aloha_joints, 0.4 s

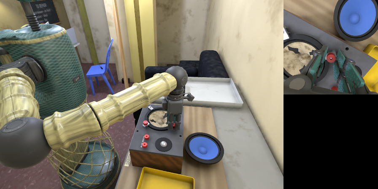R joints 94 39 87 96 -87 -89 40, 790 -139 1035, -1 -1 -100, 28 -96 1, 27. Torso joints 703. Base. Camera 854 -664 1551, -30 78 -56, 95 31 -8
[1.632, 0.675, 1.516, 1.668, -1.524, -1.560, 0.706, 0.24, 0.703, 0.000, 0.000, 0.000]

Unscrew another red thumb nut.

[1.637, 0.677, 1.511, 1.668, -1.519, -1.552, 1.521, 0.24, 0.702, 0.000, 0.000, 0.000]
